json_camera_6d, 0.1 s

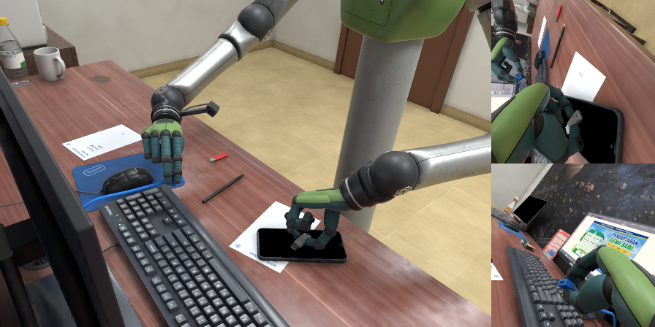R -139 27 767, 7 98 -21, 10 -21 -97, 6, tips 15 35 124, 24 55 125, 6 56 125, -10 43 55, -22 42 51. L 103 152 758, -38 91 17, 73 41 -54, 5, tips 17 -32 107, 18 -60 109, 7 -44 66, -10 -42 59, -22 -41 53. Camera 558, 4 -83 -56
{"right": {"position": [-0.139, 0.027, 0.767], "rotation": [0.993, -0.048, 0.110, 0.098, -0.213, -0.972], "gripper": 0.006, "thumb": [0.015, 0.035, 0.124], "index": [0.024, 0.055, 0.125], "middle": [0.006, 0.056, 0.125], "ring": [-0.010, 0.043, 0.055], "little": [-0.022, 0.042, 0.051]}, "left": {"position": [0.103, 0.152, 0.758], "rotation": [0.566, 0.077, 0.821, 0.734, 0.407, -0.544], "gripper": 0.005, "thumb": [0.017, -0.032, 0.107], "index": [0.018, -0.060, 0.109], "middle": [0.007, -0.044, 0.066], "ring": [-0.010, -0.042, 0.059], "little": [-0.022, -0.041, 0.053]}}

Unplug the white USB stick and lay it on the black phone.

{"right": {"position": [-0.139, 0.027, 0.766], "rotation": [0.993, -0.047, 0.110, 0.098, -0.213, -0.972], "gripper": 0.000, "thumb": [0.016, 0.046, 0.121], "index": [0.022, 0.049, 0.122], "middle": [0.006, 0.051, 0.123], "ring": [-0.010, 0.043, 0.056], "little": [-0.021, 0.041, 0.051]}, "left": {"position": [0.103, 0.153, 0.759], "rotation": [0.566, 0.077, 0.821, 0.734, 0.406, -0.544], "gripper": 0.007, "thumb": [0.017, -0.031, 0.107], "index": [0.018, -0.061, 0.109], "middle": [0.006, -0.044, 0.066], "ring": [-0.010, -0.042, 0.058], "little": [-0.021, -0.041, 0.053]}}
